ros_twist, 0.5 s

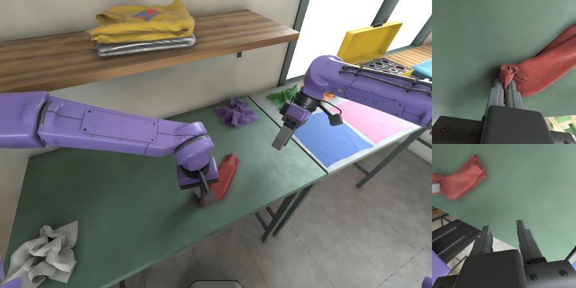R 514 -196 97, -27 34 -90, 69 -58 -43, 41. L 388 40 29, 2 -5 -100, 20 -98 5, 8. Base. Head 0 48. Camera 129 0 518, 67 0 -74, 0 -100 0

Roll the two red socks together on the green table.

right_twist: {linear: {x: 0.000, y: 0.000, z: 0.000}, angular: {x: 0.00, y: 0.00, z: 0.00}}
right_gripper: {position: 0.041}
left_twist: {linear: {x: 0.003, y: 0.100, z: 0.001}, angular: {x: 0.06, y: 0.00, z: -0.35}}
left_gripper: {position: 0.007}
cmd_vel: {linear: {x: 0.000, y: 0.000}, angular: {z: 0.000}}
head: {pan: 0.00, tilt: 0.00}
